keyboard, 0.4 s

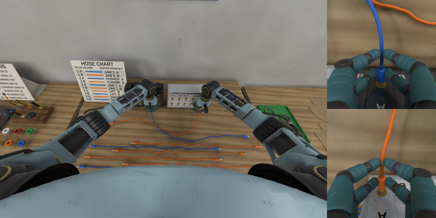R 245 656 384, 0 100 2, -100 0 0, 2, tips 19 -8 129, 19 11 129, -19 12 130, -19 -12 130. L -82 657 393, 0 100 1, -100 0 0, 2, tips 19 10 130, 19 -9 130, -19 -13 131, -19 12 131. Base. Head 0 60. Camera 1574, 0 86 51, 100 0 0

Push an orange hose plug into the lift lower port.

R> w5 x2 L> w5 k1 x2
